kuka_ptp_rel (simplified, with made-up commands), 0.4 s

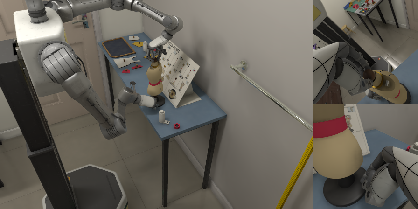R joints 22 6 -71 72 -32 -66 145, 562 73 825, 42 46 -78, 74 -67 1, 0, tips 22 48 87, 19 52 134, 7 47 80, -11 43 72. L joints 86 33 -85 78 122 -102 -130, 600 115 1113, 0 0 -100, 98 -18 0, 17, tips 16 -35 134, 25 -71 136, 7 -65 134, -11 -47 60. Torso joints 912. Base. Camera 45 -1137 1916, 31 70 -64, 91 -42 -1

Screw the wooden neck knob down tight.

R: SET_index({index_x 0.0, index_y -0.4, index_z -0.1})
L: PTP_REL {A1 -0.07, A2 0.05, A3 -0.01, A4 0.19, A5 -0.04, A6 0.11, A7 0.09}
L: GRIP(18.3)
L: SET_thumb({thumb_x -2.0, thumb_y 36.9, thumb_z 17.0})
L: SET_index({index_x 1.3, index_y -22.5, index_z 8.5})
L: SET_middle({middle_x 0.4, middle_y -13.8, middle_z 6.2})
